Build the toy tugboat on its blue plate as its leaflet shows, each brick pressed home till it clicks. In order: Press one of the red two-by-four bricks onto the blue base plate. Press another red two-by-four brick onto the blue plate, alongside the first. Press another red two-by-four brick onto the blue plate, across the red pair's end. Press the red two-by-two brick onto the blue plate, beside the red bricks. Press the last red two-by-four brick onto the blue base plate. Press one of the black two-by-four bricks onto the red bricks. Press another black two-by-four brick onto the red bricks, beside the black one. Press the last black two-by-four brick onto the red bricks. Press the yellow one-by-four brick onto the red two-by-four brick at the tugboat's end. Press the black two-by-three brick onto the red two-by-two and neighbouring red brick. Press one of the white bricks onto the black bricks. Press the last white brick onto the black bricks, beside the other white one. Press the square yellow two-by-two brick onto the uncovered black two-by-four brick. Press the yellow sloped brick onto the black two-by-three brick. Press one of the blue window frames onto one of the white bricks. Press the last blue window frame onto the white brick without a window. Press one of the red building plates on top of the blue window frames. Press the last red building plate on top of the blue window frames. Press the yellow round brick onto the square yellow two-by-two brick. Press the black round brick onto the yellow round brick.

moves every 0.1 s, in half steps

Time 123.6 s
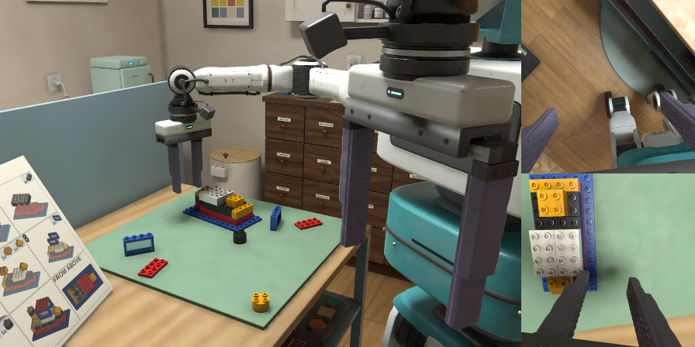C519 R458606522500600501424501435059e534539534 L534556341500600500459500591128e583502286

R455504410498516500500
R455504410498514500500
R455506412500516500500
R455508410500516502500
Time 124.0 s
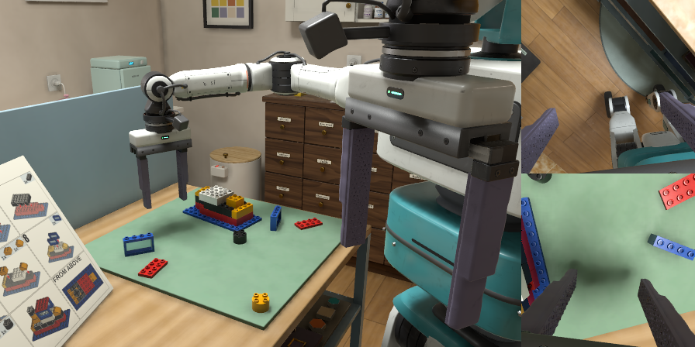C519 R448608502501600501416501445077e521536528 L534556341500600500459500591128e583502286

R457510412498516502500
R459512418498516500500
R462514427500518500500
R470516445500518502500e462492466
